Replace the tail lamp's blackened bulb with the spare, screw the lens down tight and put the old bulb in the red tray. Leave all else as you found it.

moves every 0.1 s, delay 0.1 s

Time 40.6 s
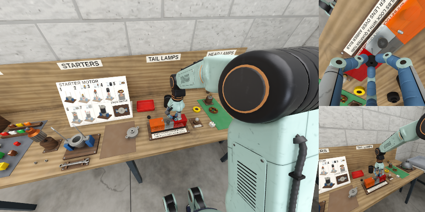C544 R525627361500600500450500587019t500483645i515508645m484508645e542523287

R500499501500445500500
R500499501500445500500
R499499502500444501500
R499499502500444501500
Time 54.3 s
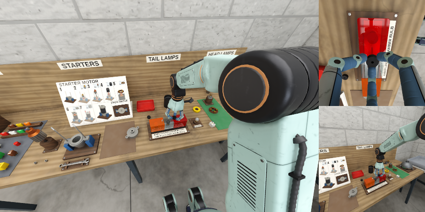C544 R524627361500600500460500408026t500479645i520509646m482510645e543523287

R500500500500554500500t500499500i502501500m499501500
R500500500500555499500t500498501i502502500m498501501
R500500500500554499500
R500500500500555500500t500498501i501502500m498501501
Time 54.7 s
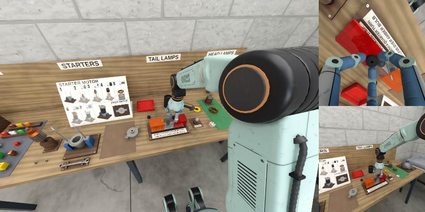C544 R524627361500600500406500465031t500476646i522511646m480512646e542523287

R500500500500555500500
R500500500500556500500m498501500
R500500500500555500500
R500500500500554499500m499500500
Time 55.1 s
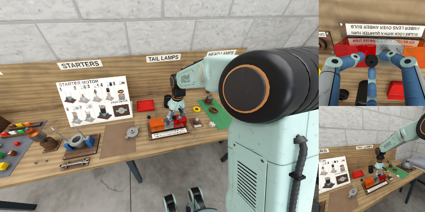C544 R524627361500600500411500546034t500475646i522512646m479513646e543523287

R500500500500555499500
R500500500500555500500
R500500500500556500500
R500500500500555500500
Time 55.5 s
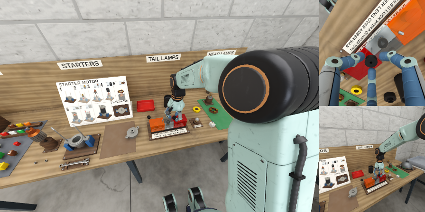C544 R524627361500600500474500597034t500475646i522513646m478512646e543523287

R500500500500555500500
R500500500500554500500
R500500500500555500500
R500500500500555499500
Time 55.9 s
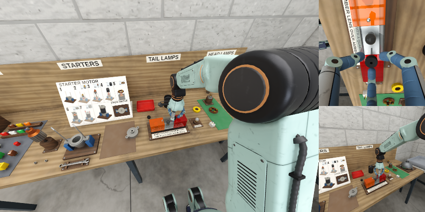C544 R524627361500600500554500584034t500475646i522513646m478512646e543523287

R500500500500555499500
R500500500500556500500
R500500500500554500500
R500500500500555499500t500505500i496498500m503498500
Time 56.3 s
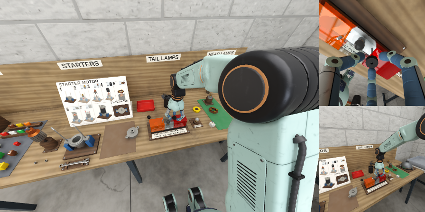C544 R524627361500600500599500517034t500475646i522513646m478512646e543523287

R500500500500555499500
R500500500500554500500t500505500i496498500m503498500
R500500500500544500500t500503500i496498500m504498500
R500500500500532499500t500502500
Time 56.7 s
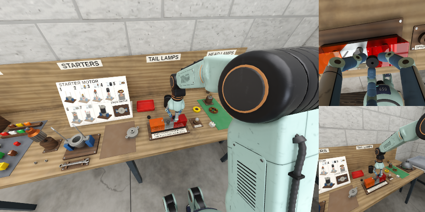C544 R524627361500600500581500442026t500480647i519511646m481511646e543523287

R500500500500517499500t500502499i498499499m502499499
Rt500507497i491495495m508495496
Rt500510495i487493493m512493493
R500500500t500511495i485492492m514492492
